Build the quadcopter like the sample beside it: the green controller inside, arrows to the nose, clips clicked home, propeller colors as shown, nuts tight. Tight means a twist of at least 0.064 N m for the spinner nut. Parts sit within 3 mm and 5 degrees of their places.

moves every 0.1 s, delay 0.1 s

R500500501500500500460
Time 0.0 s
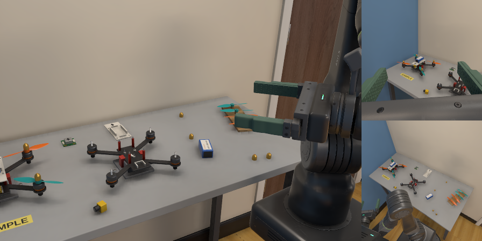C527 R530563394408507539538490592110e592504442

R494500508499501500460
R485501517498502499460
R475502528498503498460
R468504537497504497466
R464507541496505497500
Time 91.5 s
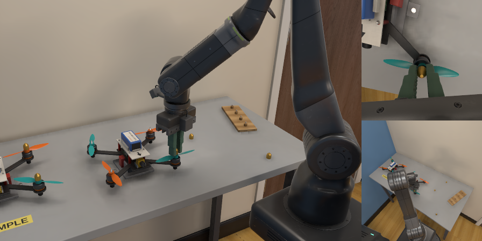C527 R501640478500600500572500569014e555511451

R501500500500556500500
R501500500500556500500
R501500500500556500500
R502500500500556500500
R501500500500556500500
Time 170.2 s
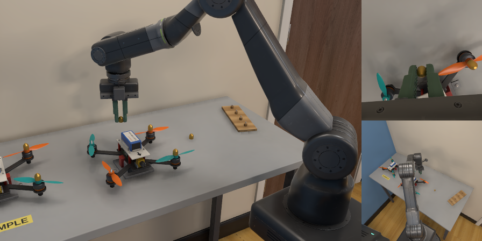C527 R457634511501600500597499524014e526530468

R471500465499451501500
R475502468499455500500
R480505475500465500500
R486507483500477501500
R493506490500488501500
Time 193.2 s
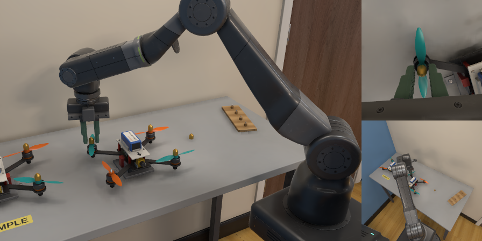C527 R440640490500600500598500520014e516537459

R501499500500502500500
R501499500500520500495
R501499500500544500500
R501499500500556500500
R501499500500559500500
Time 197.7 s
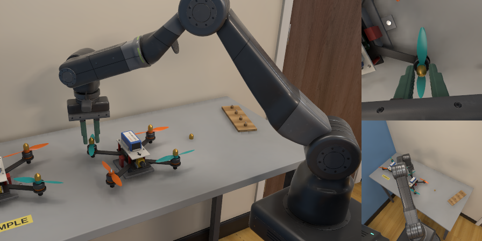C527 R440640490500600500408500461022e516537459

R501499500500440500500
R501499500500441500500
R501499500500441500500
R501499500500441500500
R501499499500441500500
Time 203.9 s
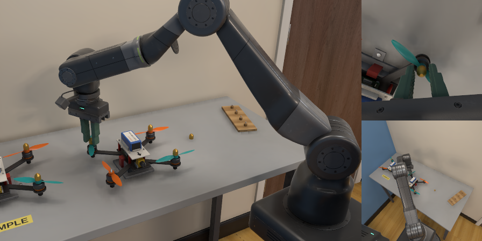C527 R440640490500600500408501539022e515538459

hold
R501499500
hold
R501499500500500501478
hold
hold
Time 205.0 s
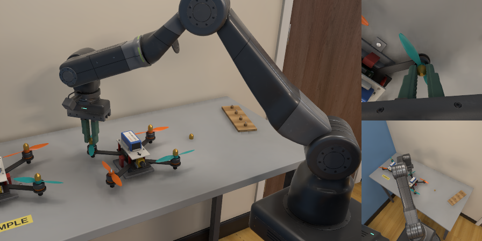C527 R440640490500600500403500525014e516537459

R501499500500551500500
R501499500500558500500
R501499500500559500500
R501499500500560500500
R501499500500551500500
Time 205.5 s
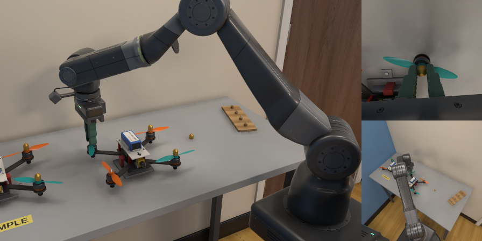C527 R440640490500600500457500590014e516537459

R502499500500527500500
R502499500500509500500
hold
hold
R501499500500500500522
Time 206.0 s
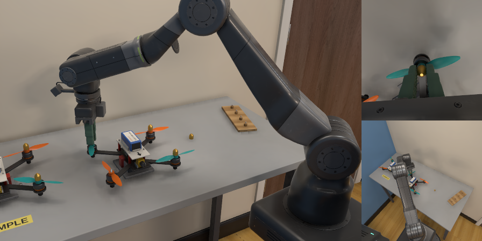C527 R440640490500600500503500600014e516537459

hold
hold
hold
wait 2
R502496499
R502488499
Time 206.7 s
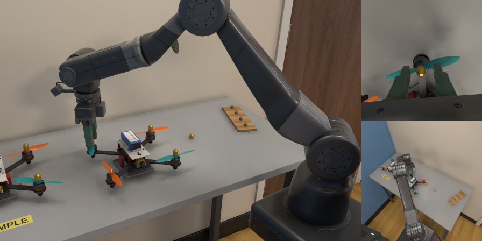C527 R440640490500600500503500600036e516537459

R505479501500496500500
R514474506500487500500
R524474512500477500500
R534480517500466500500
R539487520500459500500
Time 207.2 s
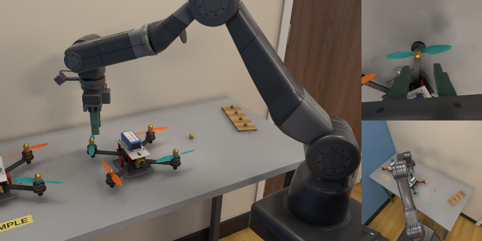C527 R445630493500600500484500599036e522531459

R540493520500457500500
R539497519500456500500
R539500519500456500500
R539502519500457500500
R539503519500458500500
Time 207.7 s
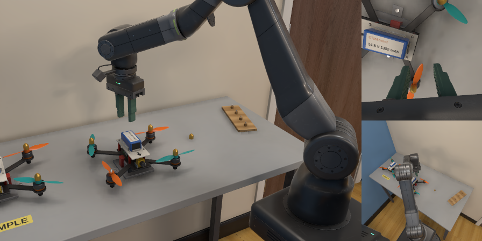C527 R466627504500600500417500556036e536522463

R539505519501458500500
R540507519501457500500
R540509519500458500500
R540511520500459500500
R540514520500459500500
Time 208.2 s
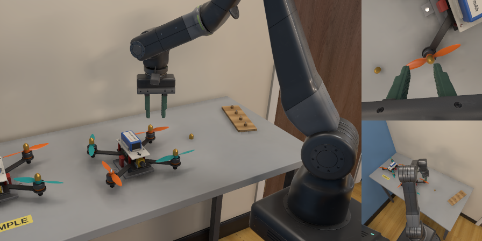C527 R487631515500600500402500480036e545518468

R541518520501459500500
R540521519501462500500
R536524517500469499500
R529525514500477499500
R519521510501487500500
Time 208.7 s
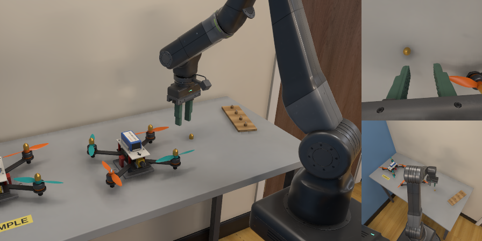C527 R508641526500600499439499421036e550518475

R511515505501494500500
R505507501
hold
hold
hold
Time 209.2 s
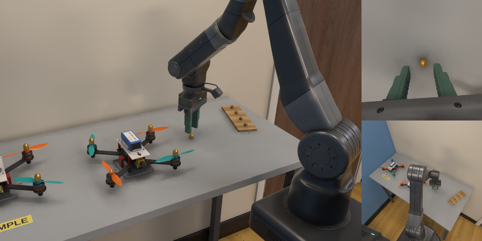C527 R514649529500600500450500413036e549520480

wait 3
R500500500
hold
hold
R501499499
hold
R501505498
R501512497
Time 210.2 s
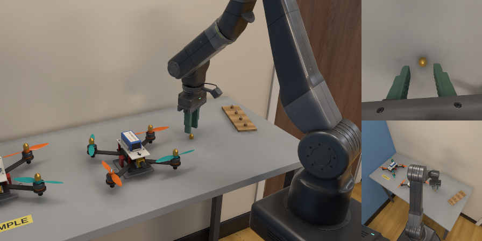C527 R514649529500600500450500413036e549520480

R501515497
R502513498
R501509499
R501505499
R501502499
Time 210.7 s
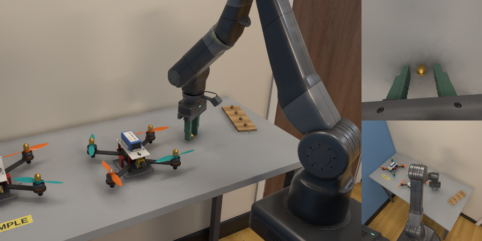C527 R514655528500600500450500413036e545523482

hold
hold
R501499500500500500473
hold
hold
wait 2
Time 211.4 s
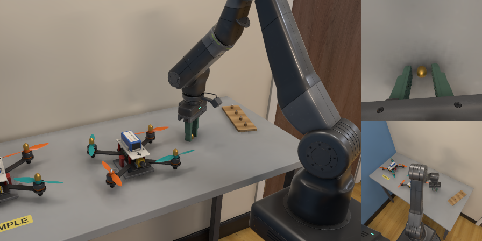C527 R514656528500600500450500413019e545523483

hold
hold
R500494499500500500495
R500487499
R497477494500494500500
R492470488500486500500
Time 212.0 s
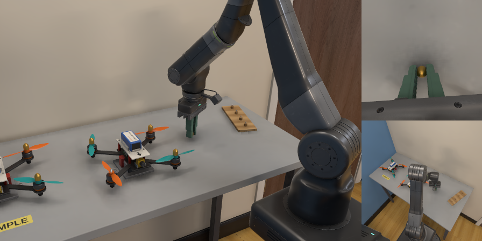C527 R514652528500600500451500413014e546522481

R484467478500473500500
R478469469500459500500
R474473465500451500500
R474479464499450500500
R474484464499450500500
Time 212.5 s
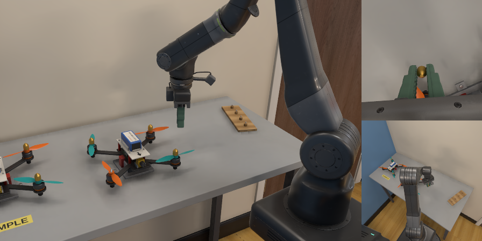C527 R503636513501600501517501401014e552515468

R474486465500450501500
R475488465500450501500
R475490465499450500500
R475492465499450500500
R475493465499449501500
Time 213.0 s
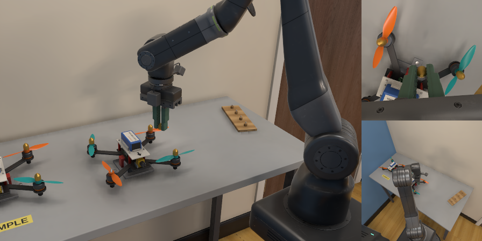C527 R489630494501600500590499457014e551513458

R475494465500449501500
R475496465500450500500
R474498465500450500500
R475499465499450500500
R475501465499450500500
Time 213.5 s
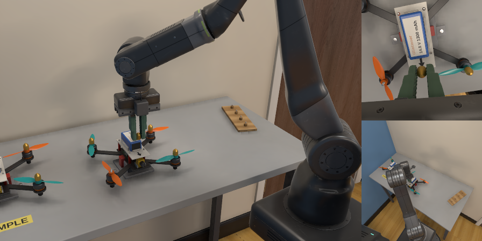C527 R474628474501600501587499550014e546515450

R475504465499450501500
R476509468499454501500
R479513471500460501500
R486516480500473501500
R493517489500486500500
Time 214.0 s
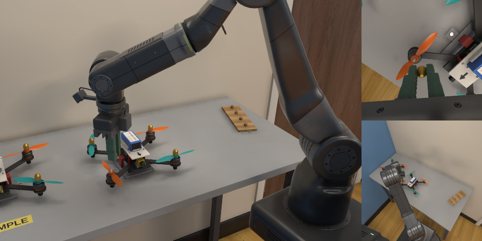C527 R461633456500600500520500598014e536520443

R498511496499494500500
R500504499
hold
R501499500
R501499500
R501500500
R502502501
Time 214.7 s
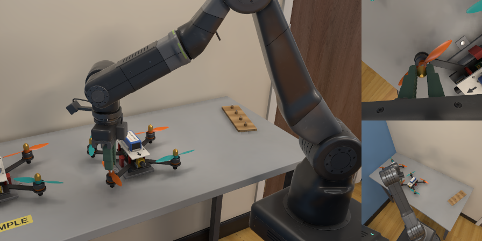C527 R460637454500600500512500599014e533522441

R502503501
R501503500
R501503500
R501503500
R501503500
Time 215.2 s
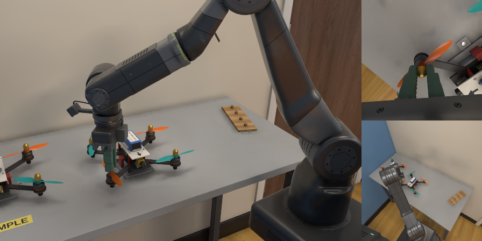C527 R460639454500600500512500599014e532523441

R501503500
R501502500
hold
hold
R501500500501523500500
R501499500501547500500
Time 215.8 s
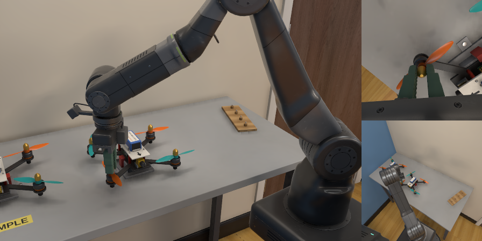C527 R460640454500600500512500599014e531523441

R501499500500556500500
R501499500500556500500
R501499500500556500500
R501499500500556500500
R501499500500556500500
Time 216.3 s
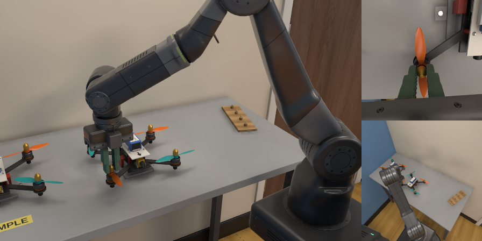C527 R460640454500600500590500544014e531523441

R501499499500556500500
R501499499500556500500
R501499499500556500500
R501499499500556500500
R501499500500556500500
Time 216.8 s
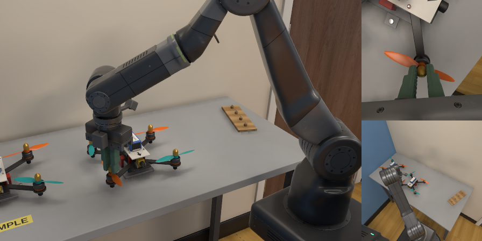C527 R460640454500600500582500443014e531523441

R501499500500556500500
R501499500500556500500
R501499499500556500500
R501499499500556500500
R501499500500555500500
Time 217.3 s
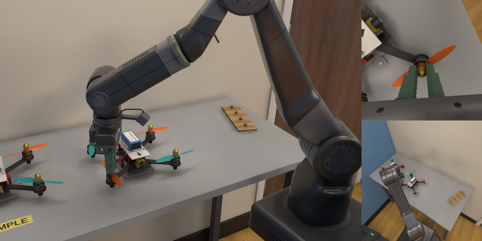C527 R460640454500600500490500400014e531523441

R501499500500555500500
R501499500500556500500
R501499500500556500500
R501499500500556500500
R501499500500556500500
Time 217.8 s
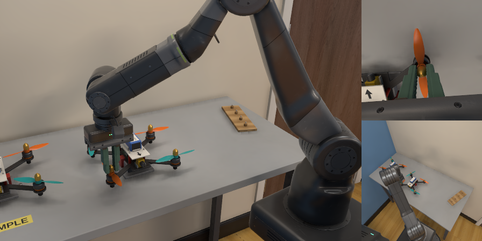C527 R460640454500600500405500469014e531523441

R501499500500556500500
R501499500500556500500
R501499500500556500500
R501499500500556500500
R501499500500556500500
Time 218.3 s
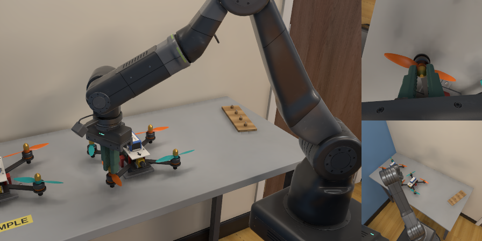C527 R460640454500600500420500560014e531523441

R501499500500552500500
R501499500500533500500
hold
hold
R501499500500500500500
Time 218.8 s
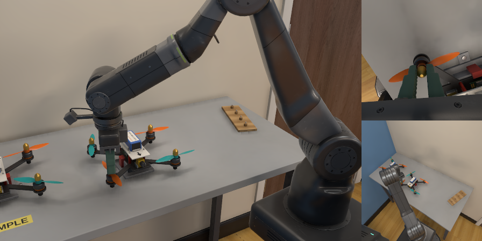C527 R460640454500600500479500598014e531523441

hold
R501499500500500500510
R501499500500500500508
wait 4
R501499500500496500500
R501499500500475500500
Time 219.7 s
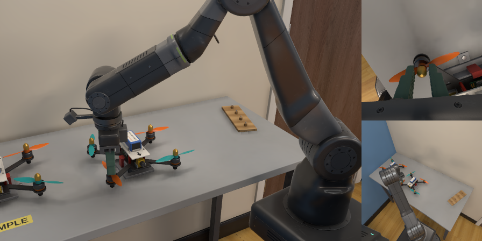C527 R460640454500600500479500598022e531523441

R501499500500453501500
R501499500500443501500
R501500500500441500500
R501500500500441500500
R501499500500441500500
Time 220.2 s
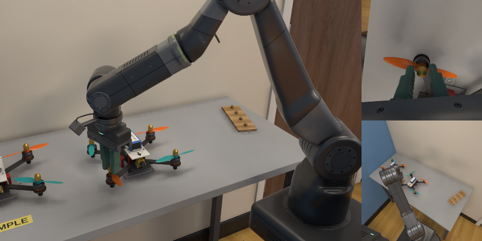C527 R460640454500600500415499552022e531523441

R502499500500441500500
R501499500500441500500
R501499500500441500500
R501500500500441500500
R501500500500441500500
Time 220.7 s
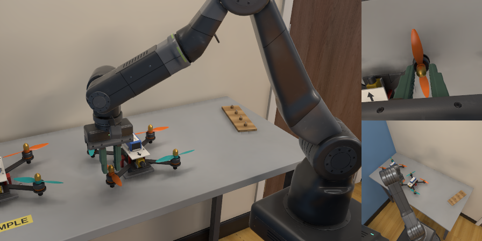C527 R460640454500600500416500446022e531523441

R501499500500441500500
R501499500500441500500
R501499500500441500500
R501499500500441500500
R501499500500441501500
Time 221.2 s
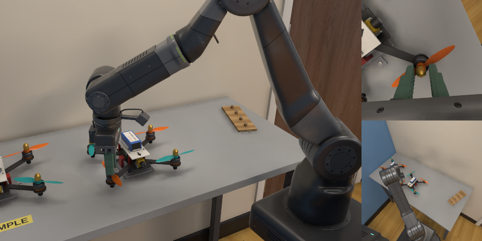C527 R460640454501600500512500401022e531523441

R501499500500441501500
R501499501500441500500
R501499501500440500500
R501500500500440500500
R501499500500441501500
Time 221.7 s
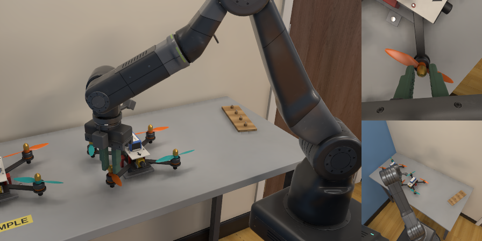C527 R460640454501600500595499469022e531523441

R501499500500445501500
R501499500500466500500
R501500500500488500500
hold
R501499500
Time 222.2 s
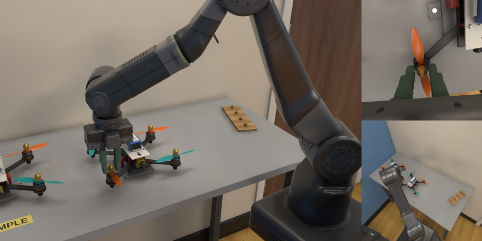C527 R460640454500600500591500543022e531523441

R501499500500501500487
R501499500
hold
hold
hold
hold
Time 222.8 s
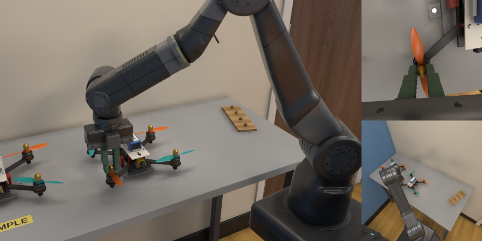C527 R460640454500600500591500542014e531523441

R501499500500504500495
R501499500500525500500
R501499500500547500500
R501499500500557500500
R501499500500559500500
R501499500500559500500
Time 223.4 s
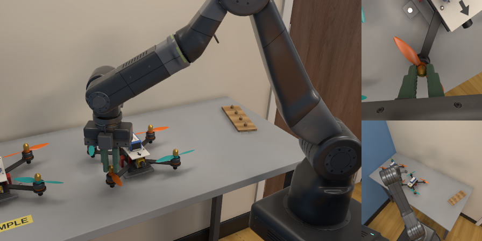C527 R460640454500600500599500484014e531523441

R501499500500559500500
R501499500500559500500
R501499500500559500500
R501499500500559500500
R501499500500559500500
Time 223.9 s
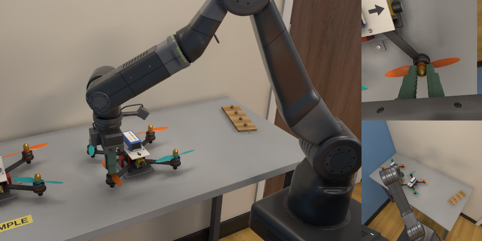C527 R460640454500600500528500404014e531523441

R501499500500559500500
R501499499499559500500
R501499499499559500500
R501499499500559500500
R501499499500559500500
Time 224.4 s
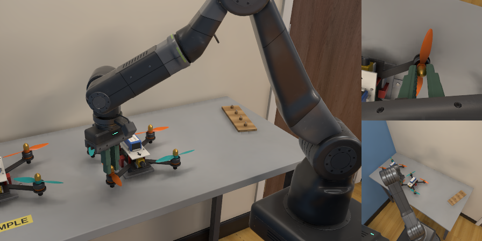C527 R460640454500600500426500433014e531523441

R501499499500559500500
R501499499500560500500
R501499499500560501500
R501499499500559501500
R501499499500559500500
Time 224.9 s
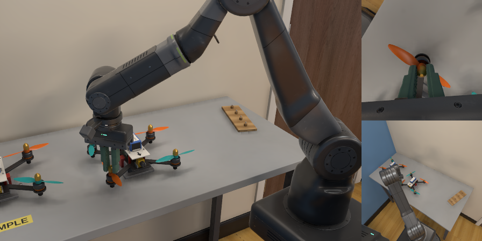C527 R460640454500600501408500538014e531523441

R501499499500559500500
R501499500500555501500
R501499500500534501500
R500498500500512500500
hold
